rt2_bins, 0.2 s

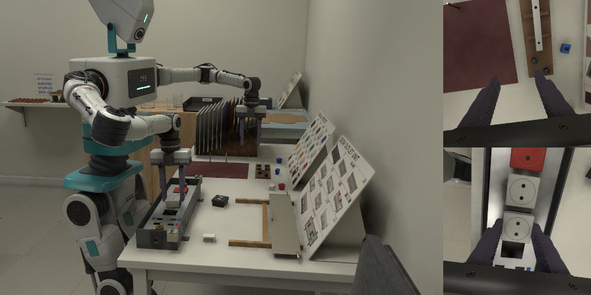R 323 -151 68, 5 -4 -100, 98 18 5, 49. L 475 355 149, 0 0 -100, 98 18 0, 60. Base. Camera 822 -1288 579, -27 93 -26, 96 28 1

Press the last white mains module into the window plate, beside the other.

0 126 130 127 132 132 128 178 128 128 128 128 128 128 136 128 128 128
